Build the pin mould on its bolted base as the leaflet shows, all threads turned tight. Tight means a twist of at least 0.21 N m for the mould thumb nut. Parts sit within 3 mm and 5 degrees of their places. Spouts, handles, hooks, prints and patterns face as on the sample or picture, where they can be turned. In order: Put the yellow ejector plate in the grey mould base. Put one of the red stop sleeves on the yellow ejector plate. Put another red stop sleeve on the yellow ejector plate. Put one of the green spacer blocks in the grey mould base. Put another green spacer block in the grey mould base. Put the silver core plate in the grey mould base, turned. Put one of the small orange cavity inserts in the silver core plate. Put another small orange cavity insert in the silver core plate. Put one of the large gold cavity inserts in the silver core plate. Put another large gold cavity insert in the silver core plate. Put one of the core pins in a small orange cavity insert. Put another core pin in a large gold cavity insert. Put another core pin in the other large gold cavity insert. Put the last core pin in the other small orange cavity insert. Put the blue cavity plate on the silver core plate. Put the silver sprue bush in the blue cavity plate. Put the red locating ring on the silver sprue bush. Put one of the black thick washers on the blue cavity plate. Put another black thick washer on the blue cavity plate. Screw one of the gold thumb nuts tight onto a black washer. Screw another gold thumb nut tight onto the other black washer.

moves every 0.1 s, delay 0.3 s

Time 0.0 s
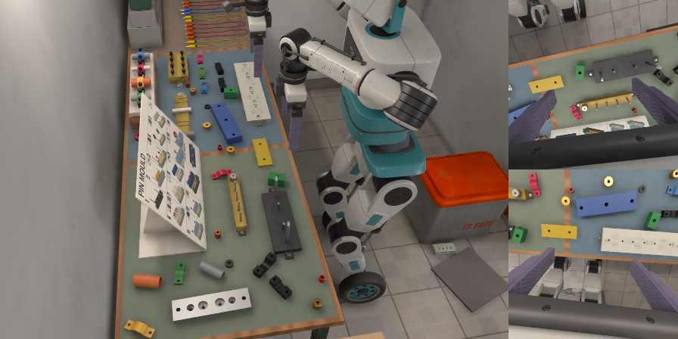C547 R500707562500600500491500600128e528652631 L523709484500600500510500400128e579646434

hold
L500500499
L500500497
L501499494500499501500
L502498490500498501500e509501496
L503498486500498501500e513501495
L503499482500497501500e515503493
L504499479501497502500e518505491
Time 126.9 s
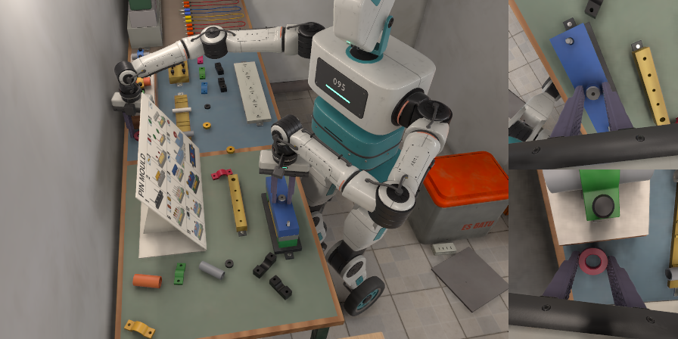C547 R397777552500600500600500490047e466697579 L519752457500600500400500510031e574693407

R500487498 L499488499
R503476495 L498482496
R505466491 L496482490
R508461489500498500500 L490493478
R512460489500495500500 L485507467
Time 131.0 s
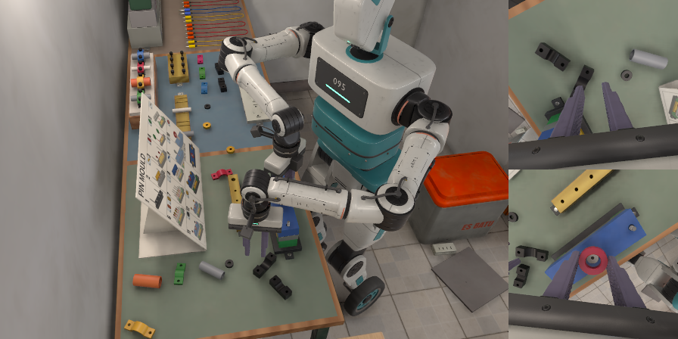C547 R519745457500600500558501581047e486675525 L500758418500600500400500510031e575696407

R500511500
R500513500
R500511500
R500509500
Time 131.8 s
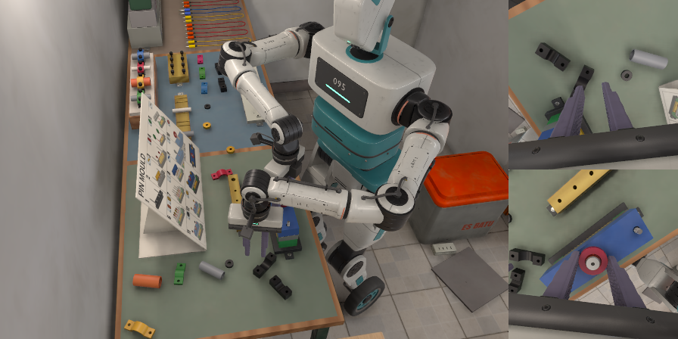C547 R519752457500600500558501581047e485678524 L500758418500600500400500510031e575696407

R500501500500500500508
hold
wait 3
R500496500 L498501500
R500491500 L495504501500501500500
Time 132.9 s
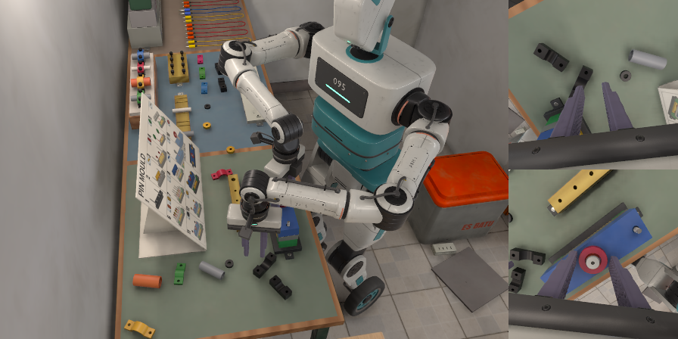C547 R519750457500600500558501581055e485677524 L499759418500600500401500510031e574696407

R479505544 L475520504500511500500
R477507548 L479517503499509500500
R477506549 L484512502499507501500
R478506549 L490507501500504501500
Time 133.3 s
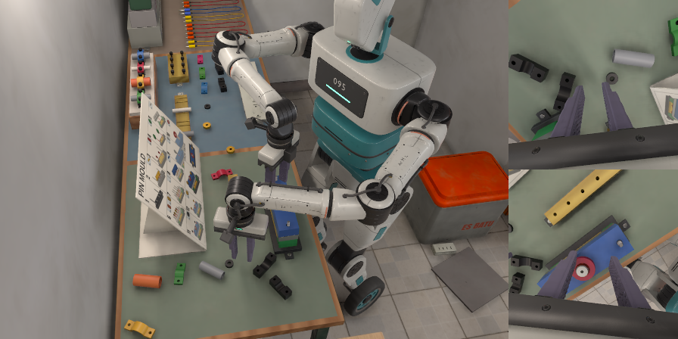C547 R514745467499600499558501581055e479675534 L490766419500600501403500524031e565699414

R478507548e488503551 L495504500500502501500
R477507548e492503553 L497501500
R476506549501500500479e496506555 L499500501
R476506549e500509557
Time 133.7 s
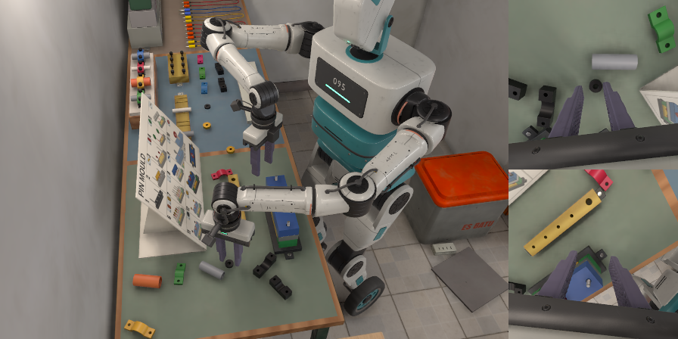C547 R504748489499600499558501581055e470676556 L482772420500600500406500534034e557701421

R477506549e505510557
R477506548e510509556
R477507548e515509555
R477506548
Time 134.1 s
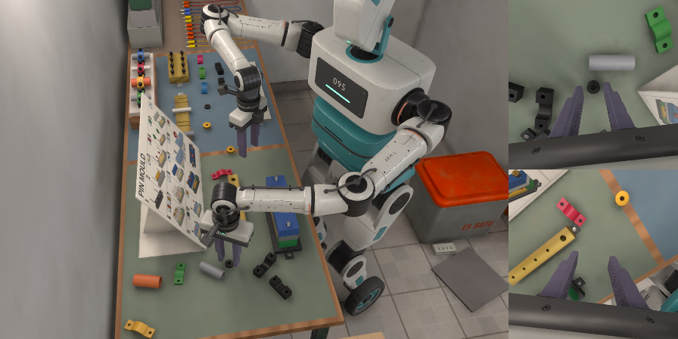C547 R493751510500600499558501581040e468679582 L482772421500600500406500535034e557701421

R477506549501500500500
R477506549
R477506549
R477506548
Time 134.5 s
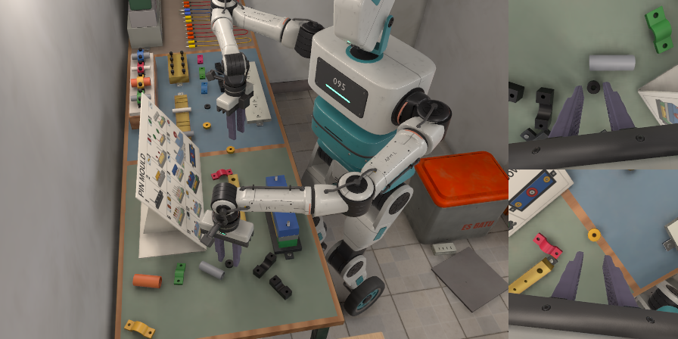C547 R483754532500600499558501581034e474684607 L482772420500600500406500535034e557701421

R477506548
R476506548
R477506548
R477506549
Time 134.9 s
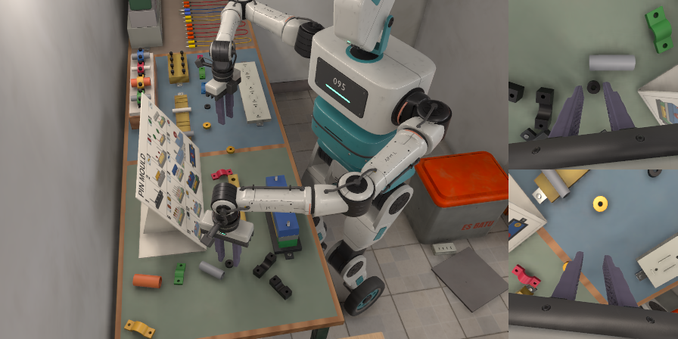C547 R473757554500600499558501581034e489690628 L482772420500600500406500535034e557701421

R477509548e526509514
R478513545e520509511
R481518537
R488524526
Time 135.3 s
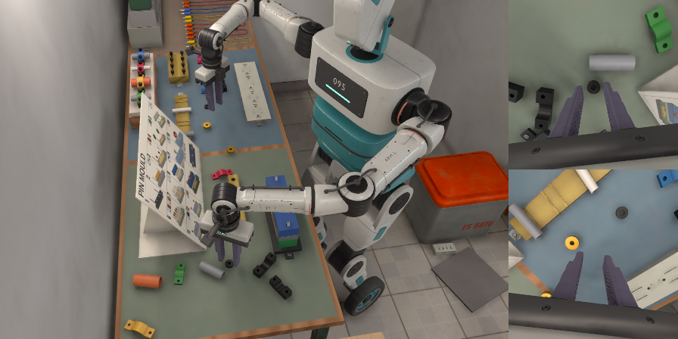C547 R463759576500600499558501581034e503693639 L482772420500600500406500535034e557701421

R493523515
R497516507
R499509502
hold
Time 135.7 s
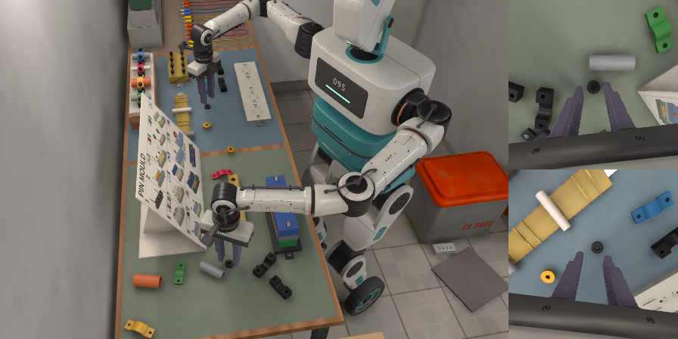C547 R455767592501600499558500581034e510696643 L482772420500600500406500535034e557702421

hold
R500500499 L500500500
hold
R500503500
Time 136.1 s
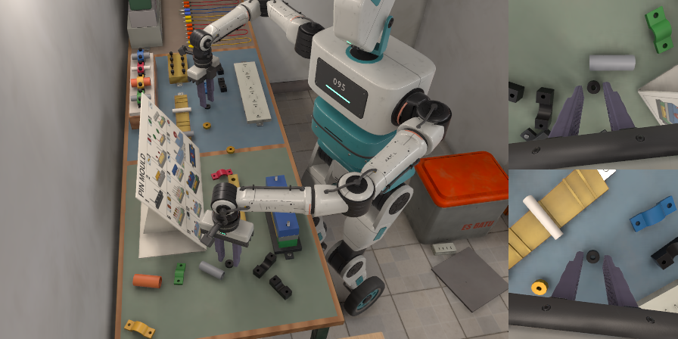C547 R454772594500600500558500581034e510696643 L482772420500600500406500535034e557701421

R500507500
R500510500
R500510500
R500507500
R500503500
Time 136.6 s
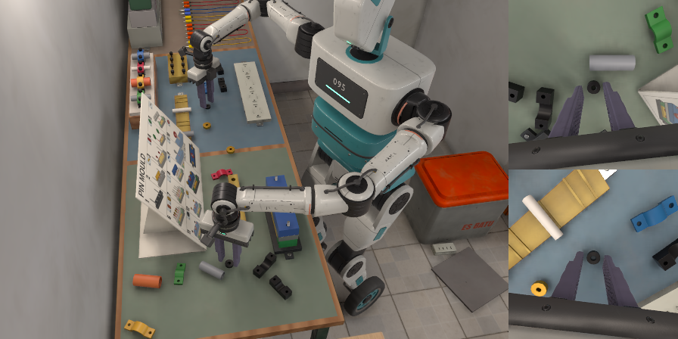C547 R454774594500600500558500581034e510695643 L482772420500600500406500535034e557701421

hold
hold
R500500500500500500466
hold
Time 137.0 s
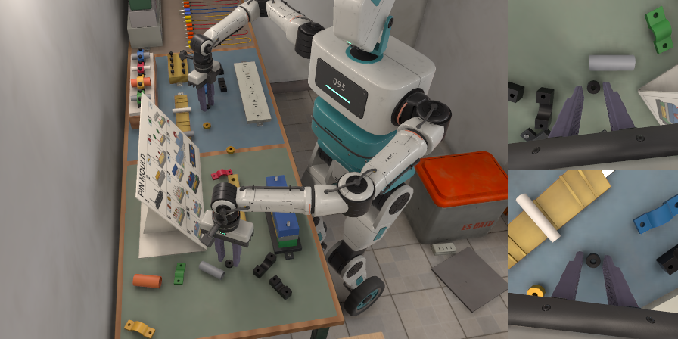C547 R454777594500600500558500581034e509695643 L482772420500600500406500535034e557701421

hold
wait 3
R500497500
R500492500
R501482497
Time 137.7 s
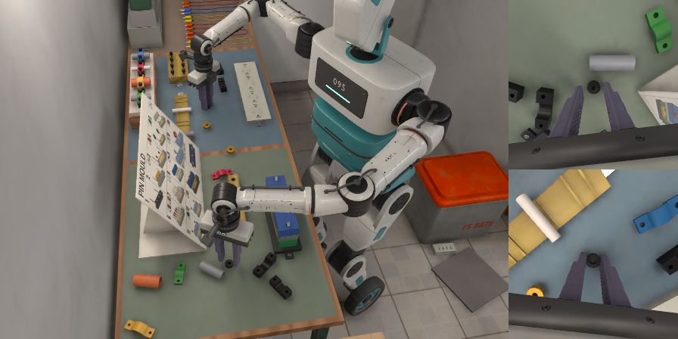C547 R454777594500600500558500581022e509695643 L482772420500600500406500535034e557701421

R503471493
R508467485
R515469473
R520475463
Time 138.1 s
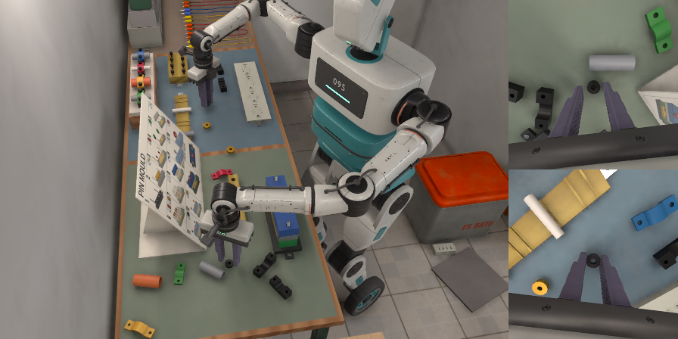C547 R454771593500600500558500581022e510695643 L482772420500600500406500535034e557701421

R523484458
R523490456
R524492455
R524492455
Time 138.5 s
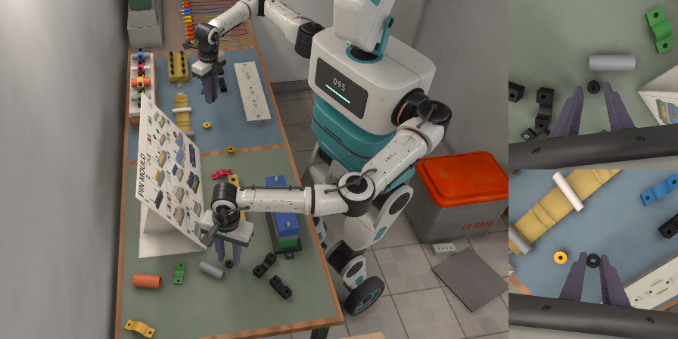C547 R461758580499600500558500581022e507694641 L482772420500600500406500535034e557701421

R524491455e470491474
R524491455e468486469 Le499499500
R524491455
R523491455
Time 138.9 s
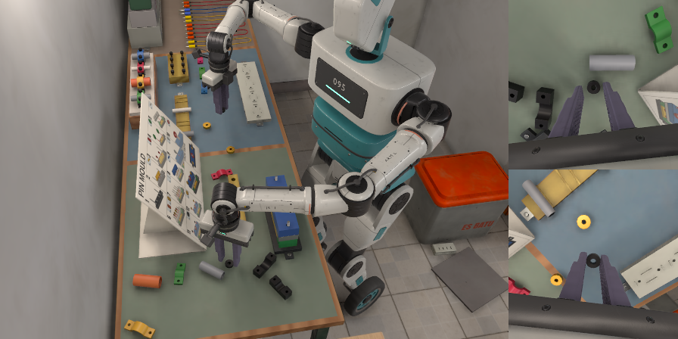C547 R472755560500600500558500581022e494692633 L482772420500600500406500535034e557701421

R524491454
R524491455
R524491455e479484450
R524491455e484483447
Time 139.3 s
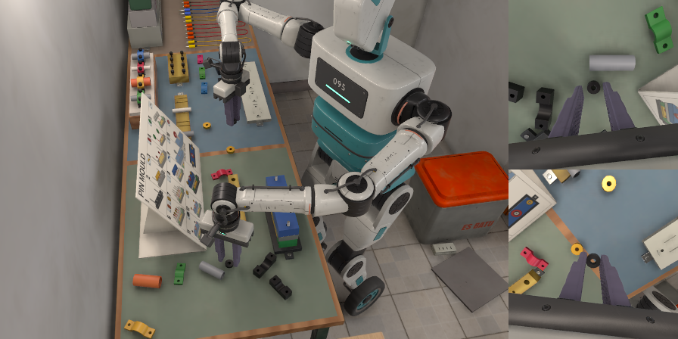C547 R483750540499600501558500581022e480686617 L482772420500600500406500535034e557701421

R523491455e488486447
R524491455e493487446
R524491455e498487445
R524491455e502489447
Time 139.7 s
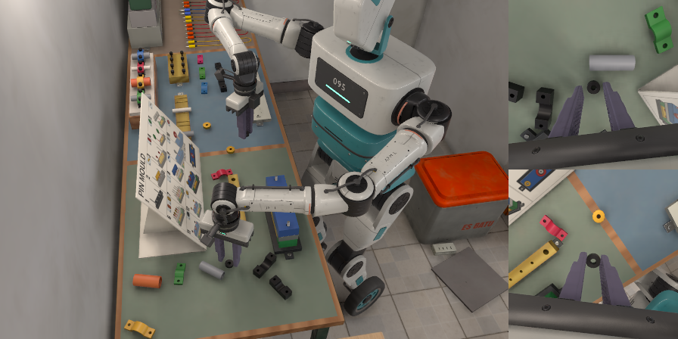C547 R493746520500600501558500581022e470678594 L482772420500600500406500535034e557701421

R524491455e506490448
R523492455
R523494456
R520500462
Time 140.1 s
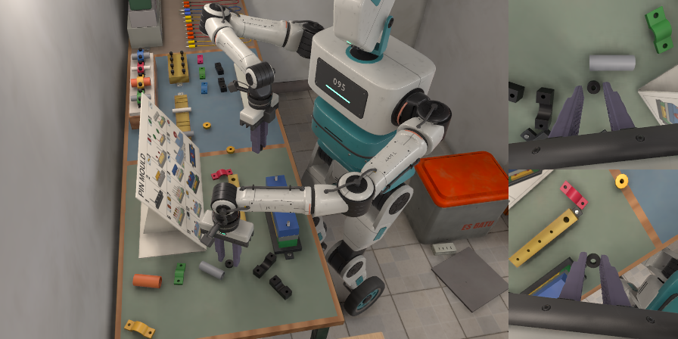C547 R504743500500600501558500581022e469673568 L482772420500600500406500535034e557701421

R515508471
R510513482
R504512492
R501508497
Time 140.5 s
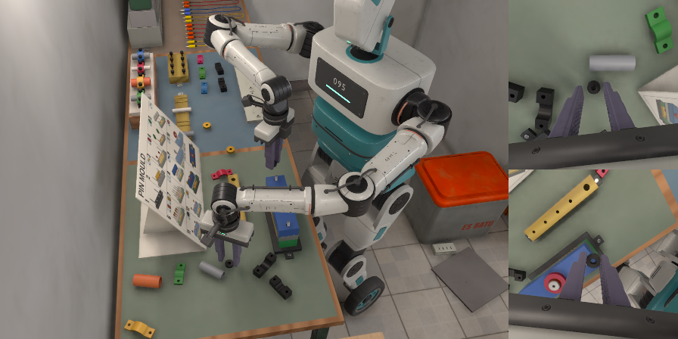C547 R514741482500600501558500581022e474670547 L482772420500600500406500535034e557701421

hold
hold
hold
R499503501 L500505500
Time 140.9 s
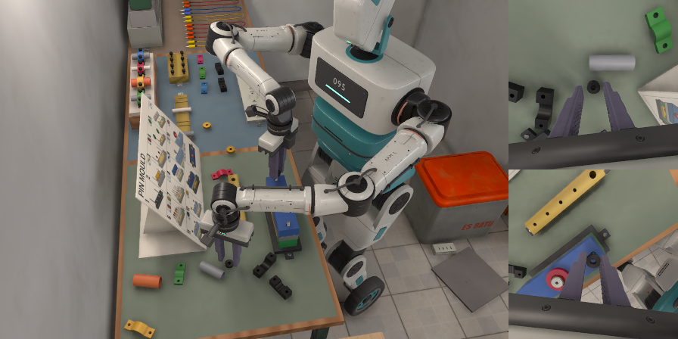C547 R516746478500600500558500581022e476673541 L482772420500600500406500535034e557701421

R499507500 L499510500
R499510500 L499511500
R500511500 L500508500
R500511500 L500505500
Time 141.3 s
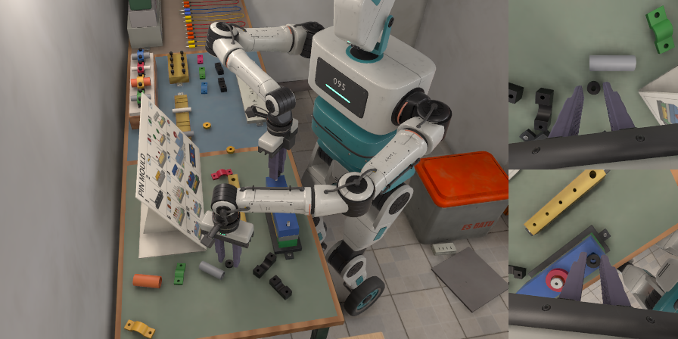C547 R515747478500600500558500581022e476673541 L482774420500600500406500535034e557702421

R500508500
R500504500
hold
hold
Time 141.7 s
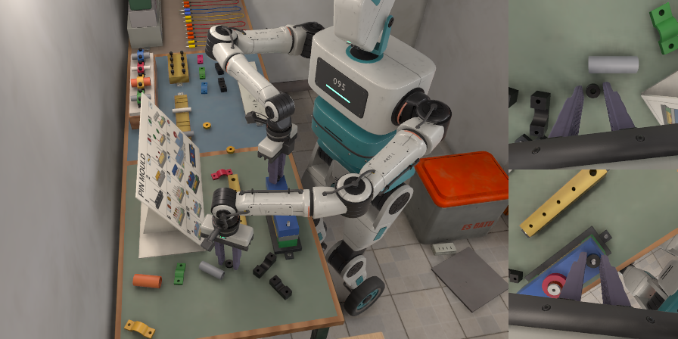C547 R515751478500600500558500581022e475676541 L482777421500600500406500535034e557703422

R500501500500500500510 L500500500500500500466
R500501500500500500509
hold
hold
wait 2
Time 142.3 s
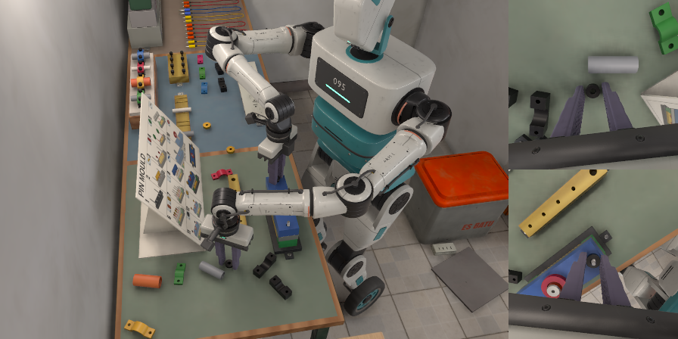C547 R515752478500600500558500581022e475676541 L482777421500600500406500535023e557703422

R500497500 L500497500
R500491500500499500500 L501492500
R498487504500497500500 L504485501
R493487510500495500500 L511477504
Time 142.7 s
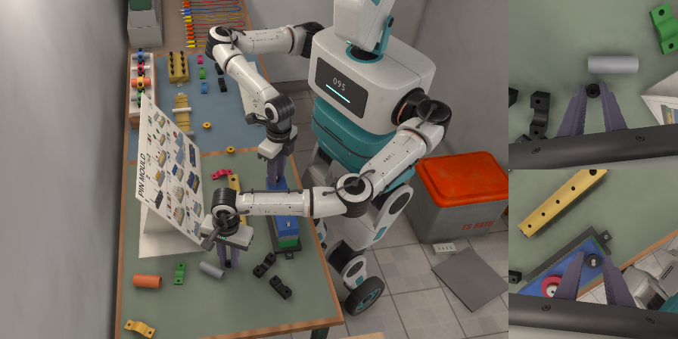C547 R515752478500600500558500581031e475676541 L482777421500600500406500535023e557703422

R487495519500492500500 L520471508e517486481
R481506528500488500500e488503532 L529470511e524484477
R476515536500485500500e486508541 L536471514
R473518540500484500500e487513546 L538471515
